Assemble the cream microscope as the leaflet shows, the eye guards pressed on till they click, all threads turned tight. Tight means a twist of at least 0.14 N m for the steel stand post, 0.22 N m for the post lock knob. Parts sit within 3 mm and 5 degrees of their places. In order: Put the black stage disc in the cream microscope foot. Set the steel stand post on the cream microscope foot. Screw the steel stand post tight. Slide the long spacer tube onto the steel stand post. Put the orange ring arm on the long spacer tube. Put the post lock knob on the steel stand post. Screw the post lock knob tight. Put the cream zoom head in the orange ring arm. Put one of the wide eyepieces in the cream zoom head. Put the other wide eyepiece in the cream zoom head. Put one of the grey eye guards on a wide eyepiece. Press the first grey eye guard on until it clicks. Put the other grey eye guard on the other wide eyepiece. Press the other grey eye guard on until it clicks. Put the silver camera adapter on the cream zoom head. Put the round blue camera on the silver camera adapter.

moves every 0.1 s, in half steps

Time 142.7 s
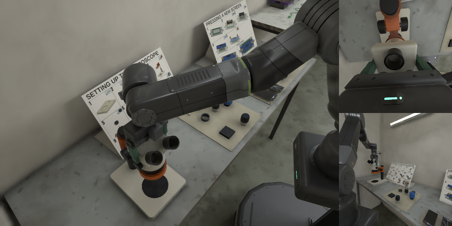C546 R481633345500600500569500573096e569543342

R503506501
R503520501
R503522501
R503514501
R504508501
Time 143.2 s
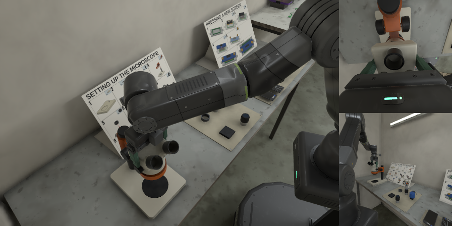C546 R481639345500600500569500573096e567545342

R504506501
R503500501
hold
hold
R503500501500500500514
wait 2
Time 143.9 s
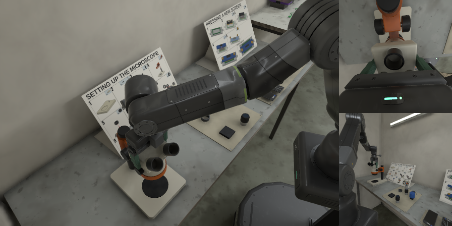C546 R481641345500600500569500573096e566546342

hold
hold
hold
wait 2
R504478501
R503454501
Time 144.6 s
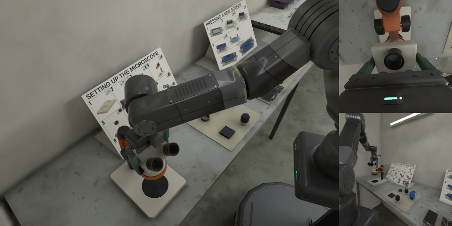C546 R481640345500600500569500573110e567545342

R503442501
R503440501
R503438501
R505440502
R509450507
